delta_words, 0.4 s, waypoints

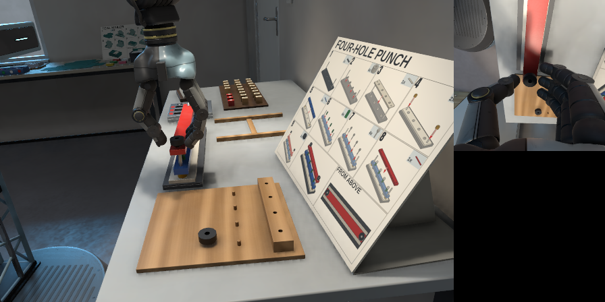R -123 241 653, 0 100 0, 100 0 7, 37, tips 0 -31 176, 30 28 178, 0 29 178, -30 29 178. Base. Camera 360, -3 40 91, 100 8 0

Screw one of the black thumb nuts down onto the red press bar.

R up 1 near 1 ccw 48t500500500i500500500m500500500r500500500 B500500500
